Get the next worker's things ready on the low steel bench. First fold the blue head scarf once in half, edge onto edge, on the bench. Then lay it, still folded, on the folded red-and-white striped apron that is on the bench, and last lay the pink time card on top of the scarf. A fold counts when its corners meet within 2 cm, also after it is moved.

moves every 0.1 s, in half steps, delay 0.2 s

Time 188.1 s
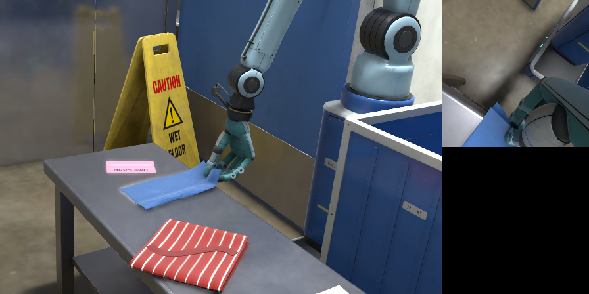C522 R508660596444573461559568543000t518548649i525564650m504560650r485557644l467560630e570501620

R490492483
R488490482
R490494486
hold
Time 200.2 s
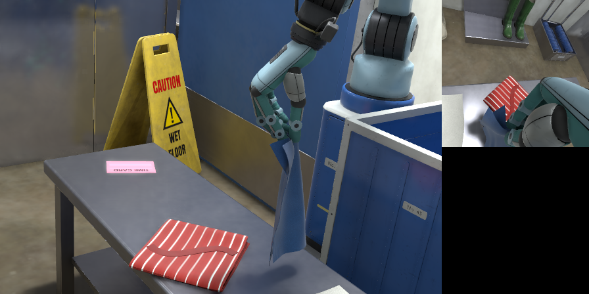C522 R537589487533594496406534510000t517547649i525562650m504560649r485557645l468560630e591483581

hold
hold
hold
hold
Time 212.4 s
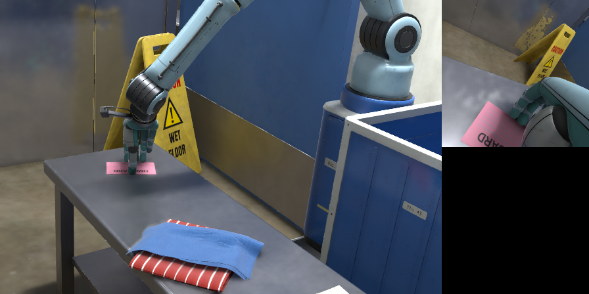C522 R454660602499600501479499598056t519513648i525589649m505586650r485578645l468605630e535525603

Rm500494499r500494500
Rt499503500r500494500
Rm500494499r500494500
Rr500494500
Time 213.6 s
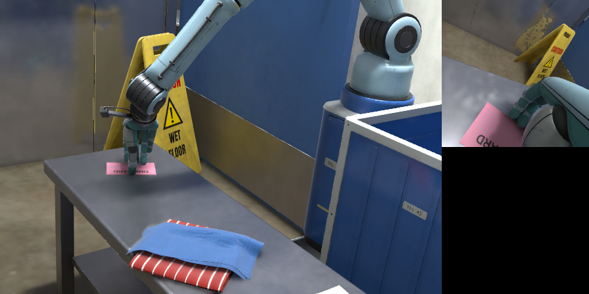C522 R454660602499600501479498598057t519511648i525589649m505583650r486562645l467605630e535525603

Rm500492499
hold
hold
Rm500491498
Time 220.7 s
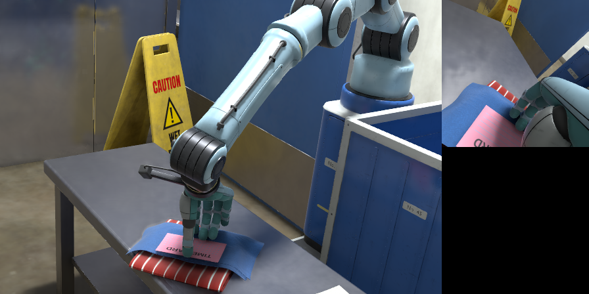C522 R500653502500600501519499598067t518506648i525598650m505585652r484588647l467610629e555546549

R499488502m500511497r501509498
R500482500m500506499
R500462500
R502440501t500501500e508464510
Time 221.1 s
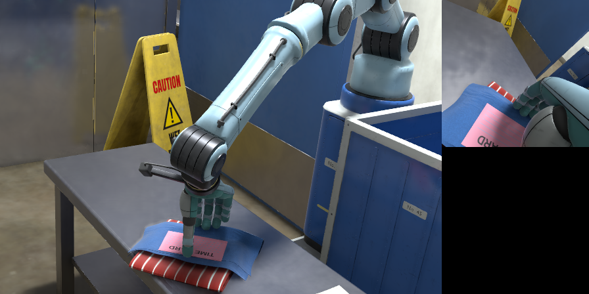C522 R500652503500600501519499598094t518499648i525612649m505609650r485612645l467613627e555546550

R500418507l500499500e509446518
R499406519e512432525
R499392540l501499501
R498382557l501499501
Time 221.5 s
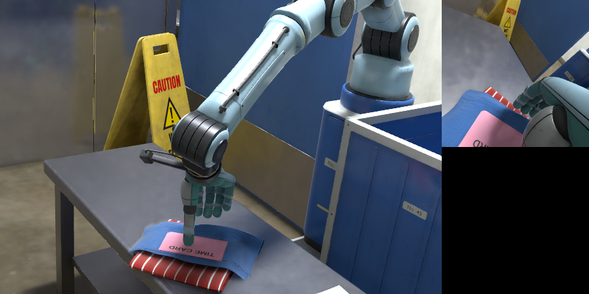C522 R500644503500600501519499598095t518499648i525612649m505612649r485613644l467613627e556541551

R497378571
R499380572l500501500
R499396565
R500414553
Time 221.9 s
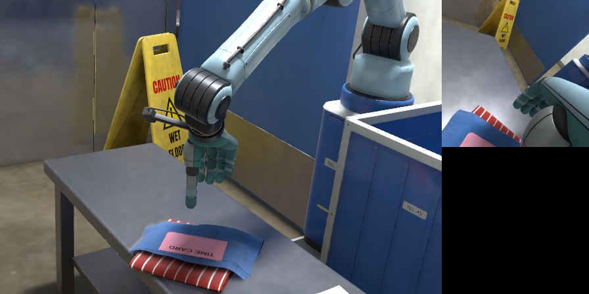C522 R499627510500600501519499598095t518499648i525612649m505612649r485613644l468612628e558525558

R500446536
hold
hold
hold
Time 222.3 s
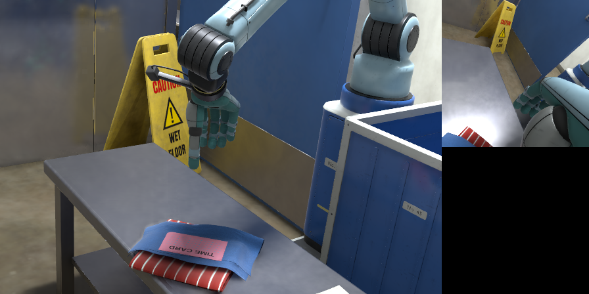C522 R499611520500600501519499598095t518499648i525612649m505612649r485613644l468612628e561511566

R500498500
hold
R507512497
R522536493503500499500
R538564490506500499500
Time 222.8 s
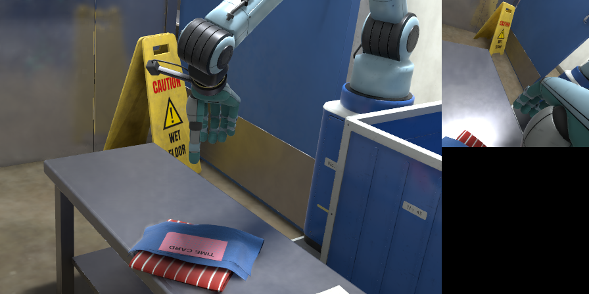C522 R499611520500600501519499598095t518499648i525612649m505612649r485613644l468612628e561511566

R553588486508498498500
R562604484511498498500
R566612485511498498500
R567614483511498498500
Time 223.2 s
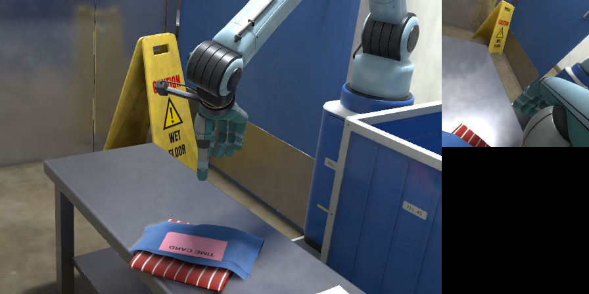C522 R505621519500600504519496598095t518499648i525612649m505612649r485613644l468612628e562514564

R566610485511500498500
R562600484509500497500e518572464
R550584488508500498500
R536564490
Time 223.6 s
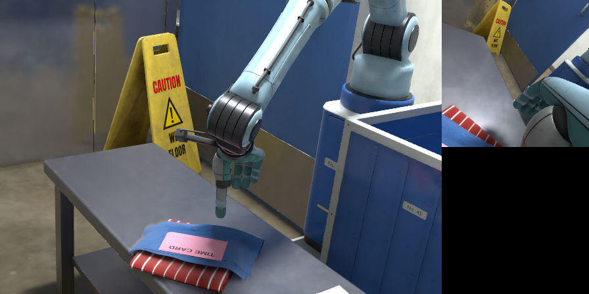C522 R516638517501599511518489598095t518499648i525612649m505612649r485613644l468612628e564525557

R521546495
R509532494
R503526495
R501522496
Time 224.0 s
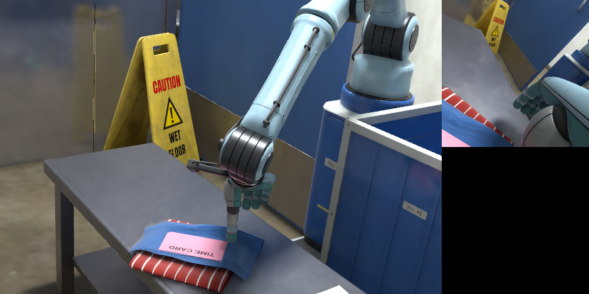C522 R521649515502599514518486597095t518499648i525612649m505612649r485613644l468612628e566534552

R499516494
R498510492
R498504489
R498504489
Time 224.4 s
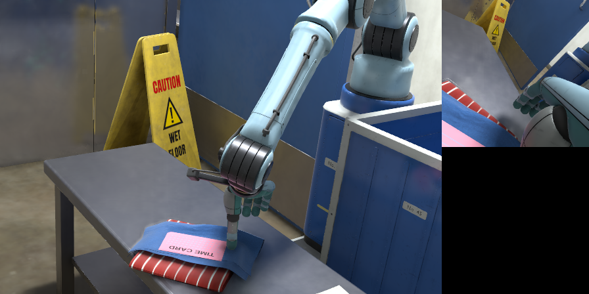C522 R521652514502599514518486597095t518499648i525612649m505612649r485613644l468612628e566537551

R498502489
R500502490
hold
hold
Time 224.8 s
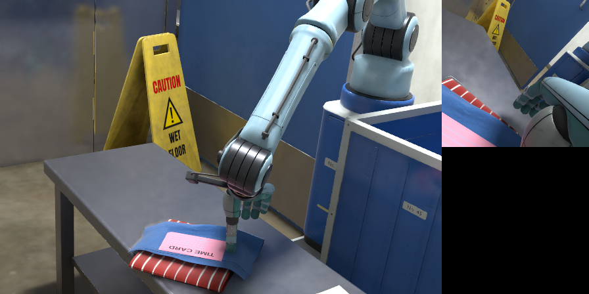C522 R521653513502599514518486597095t518500648i525612649m505612649r485613644l468612628e565538550

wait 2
R499500497
R498500496
R497500493
R498500492
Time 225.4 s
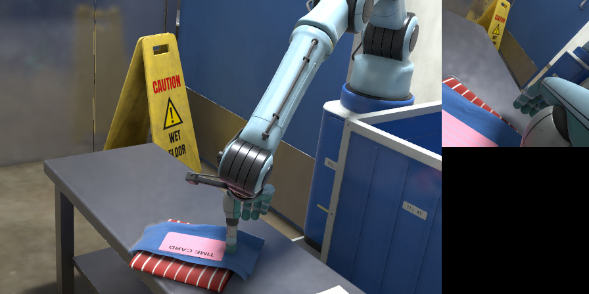C522 R521653512502599514518486597095t518500648i525612649m505612649r485613644l468612628e565539550

R498500492
R500500493
R499500494
hold
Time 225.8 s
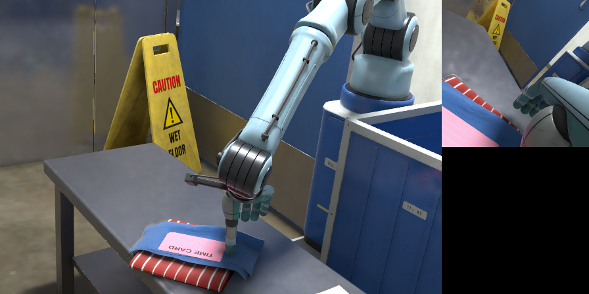C522 R521653511502599514518486597095t518500648i525612649m505612649r485613644l468612628e565540549

Rt500499500
hold
hold
hold
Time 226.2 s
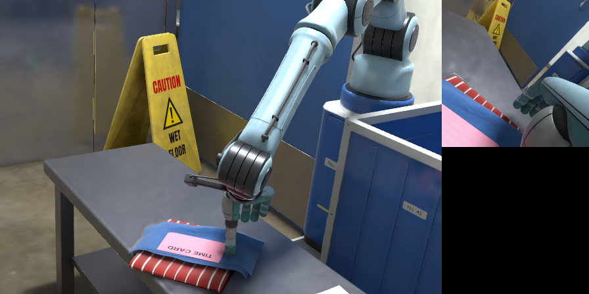C522 R520653510502599514518486597095t518499648i525612649m505612649r485613644l468612628e565540549

R501500498
R501500496t501500499
R500500493
R498500492
R499498494
R499492497t500500501
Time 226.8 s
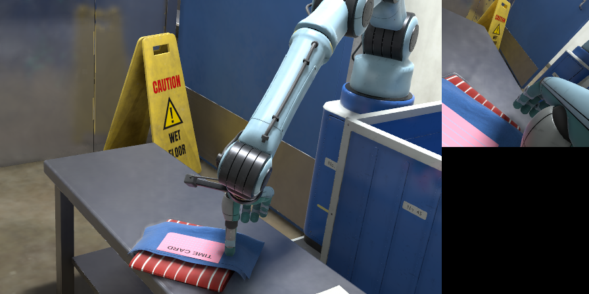C522 R520653509502599514518486597095t518500648i525612649m505612649r485613644l468612628e565540549

R500472500
R500450500
R498432503
R494422508
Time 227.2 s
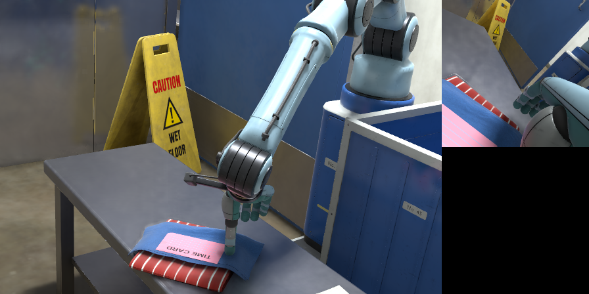C522 R520651509502599514518486597095t518499648i525612649m505612649r485613644l468612628e565540548

R484414523
R473406540
R460398555
R452394567
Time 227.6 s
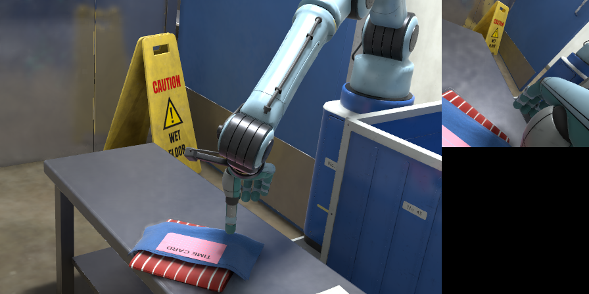C522 R519639511502599514518486597095t518499648i525612649m505612649r485613644l468612628e566532551

R448392573
R449396574
R455408566
R465428551
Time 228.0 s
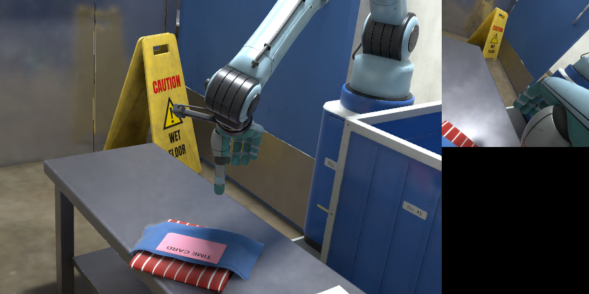C522 R512622521502599513517487598095t518499648i525612649m505612649r485613644l468612628e565518559

R477454533
hold
hold
hold
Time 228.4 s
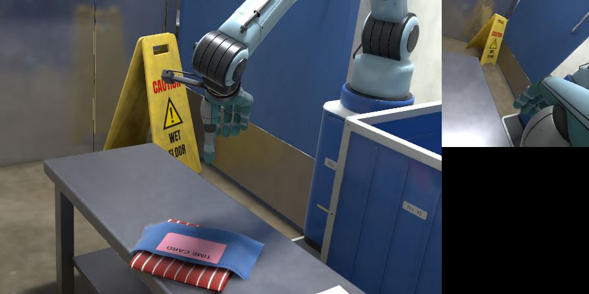C522 R506611529502599513518486598095t518499648i525612649m505612649r485613644l468612628e563509567

hold
hold
hold
hold
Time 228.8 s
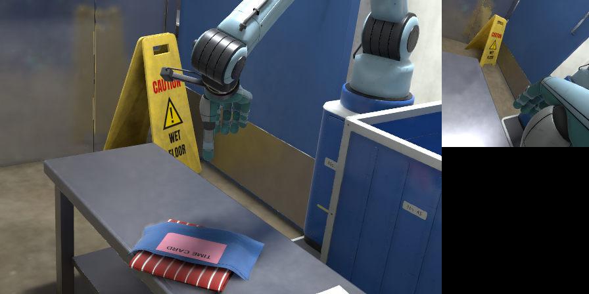C522 R506611529502599514518486597095t518499648i525612649m505612649r485613644l468612628e563509567

hold
hold
hold
hold
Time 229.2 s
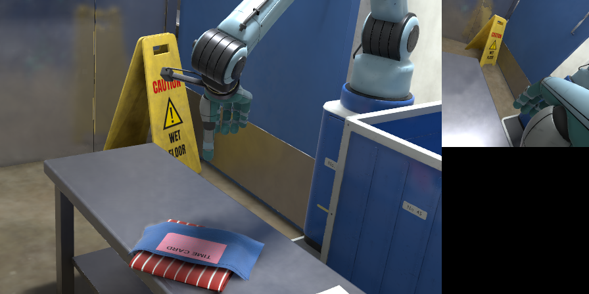C522 R506611529502599514518486597095t518499648i525612649m505612649r485613644l468612628e563509567

done
